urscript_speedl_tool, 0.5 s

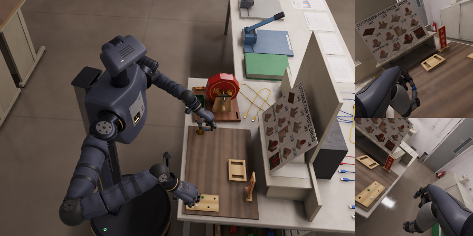R 59 1211 701, 0 100 0, 100 0 -7, 46, tips 15 5 125, 15 88 125, 6 44 74, -10 40 66, -21 39 59. L 186 1391 1226, 6 97 -25, -98 11 19, 3, tips 18 -33 106, 19 -58 108, 7 -45 65, -10 -42 58, -22 -41 52. Base. Camera 1535, 1 73 69, 100 -2 0

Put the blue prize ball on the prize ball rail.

speedl(in_tool([0.000, 0.000, 0.000, 0.00, 0.00, 0.00]), a=5) # right
rq_move(132) # right
set_thumb([0.000, 0.000, 0.000]) # right
set_index([0.000, 0.000, 0.000]) # right
set_middle([0.000, 0.000, 0.000]) # right
set_ring([0.000, 0.000, 0.000]) # right
set_little([0.000, 0.000, 0.000]) # right
speedl(in_tool([-0.202, 0.054, -0.107, 0.14, 0.12, -0.51]), a=5) # left
rq_move(254) # left
set_thumb([0.000, 0.000, 0.000]) # left
set_index([0.000, 0.000, 0.000]) # left
set_middle([0.000, 0.000, 0.000]) # left
set_ring([0.000, 0.000, 0.000]) # left
set_little([0.000, 0.000, 0.000]) # left
set_base([0.000, 0.000, 0.000])
